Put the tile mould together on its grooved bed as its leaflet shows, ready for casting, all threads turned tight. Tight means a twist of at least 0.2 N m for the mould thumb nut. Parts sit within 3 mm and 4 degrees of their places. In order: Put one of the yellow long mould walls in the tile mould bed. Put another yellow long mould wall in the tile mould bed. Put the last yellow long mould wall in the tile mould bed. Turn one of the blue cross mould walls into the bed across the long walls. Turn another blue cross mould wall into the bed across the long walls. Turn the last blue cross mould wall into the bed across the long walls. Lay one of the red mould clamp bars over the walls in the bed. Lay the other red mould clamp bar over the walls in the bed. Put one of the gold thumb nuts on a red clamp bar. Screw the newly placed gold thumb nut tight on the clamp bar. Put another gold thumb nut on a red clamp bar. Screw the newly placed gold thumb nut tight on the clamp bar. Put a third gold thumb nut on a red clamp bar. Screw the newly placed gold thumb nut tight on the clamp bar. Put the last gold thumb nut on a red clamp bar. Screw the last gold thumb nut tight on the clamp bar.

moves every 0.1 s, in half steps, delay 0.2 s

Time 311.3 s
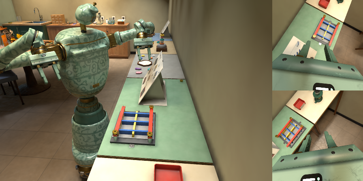C527 R408580438542576451425500434046e321571476 L513582522510578438401500485049e524553626

L567510580502486500500
L570508581504484499500
L570508581504484501500
L569506579502484502500
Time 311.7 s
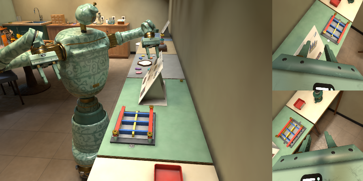C527 R408580438542576451425500434046e321571476 L528585540516578440403500475049e523558644

L571504579502484500500e480510559
L573508577504482499500
L573514577504482501500
L571524577504482501500
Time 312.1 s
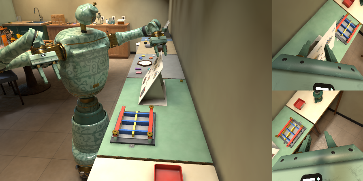C527 R408580438542576451425500434046e321571476 L544586558522579443407499463049e520561658

L569530575502484500500
L563536576502484500500
L557542577502482502500
L557542577502482502500
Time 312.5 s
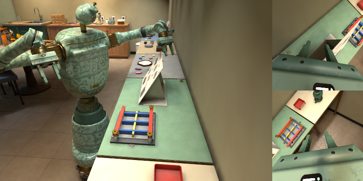C527 R408580438542576451425500434046e321571476 L560591574528580448412500452049e516566667

L557542579502482500500
L557542579502482500500
L557544577502484502500
L552554572502484502500
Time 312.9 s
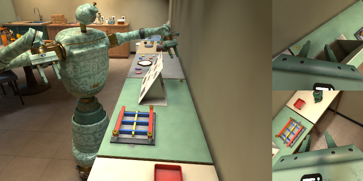C527 R408580438542576451425500434046e321571476 L573601591534581453420499440049e512570674

L545564566502484500500
L536576560502484500500
L529584551502484502500
L521592537502486502500
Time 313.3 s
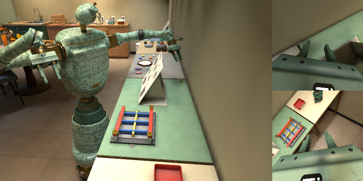C527 R408580438542576451424500434046e321571476 L584613607539582459427499431049e509573678

L512598527502486500500
L502596516502488500500
L497588506500490500500
L494570501500492500500
